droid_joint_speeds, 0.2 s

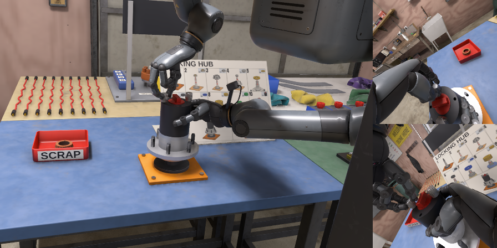R joints -22 -2 -32 95 -17 -2 88, 479 20 168, 42 86 -29, 89 -45 -5, 77, tips 10 1 123, 28 93 125, 6 95 125, -17 96 121. L joints 108 16 -128 78 -71 76 -25, 491 54 234, 1 0 -100, -6 -100 0, 11, tips 17 -33 123, 25 -60 124, 6 -60 124, -14 -43 56. Torso joints 908. Base. Camera -294 539 505, 76 -55 -36, -56 -83 8

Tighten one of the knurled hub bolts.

[0.00, -0.01, 0.00, -0.01, 0.00, 0.00, 0.00, 0.36, 0.000, 0.000, 0.000, 0.000, 0.000, 0.000, 0.000, 0.005, -0.004, 0.000, -0.006, -0.001, 0.39, 0.13, -0.10, 0.89, -1.11, -0.81, -0.72, 1.00, 0.000, 0.000, 0.000, 0.000, 0.000, 0.000, 0.000, 0.000, 0.000, 0.000, 0.000, 0.000, 0.001, 0.000, 0.000, 0.00]
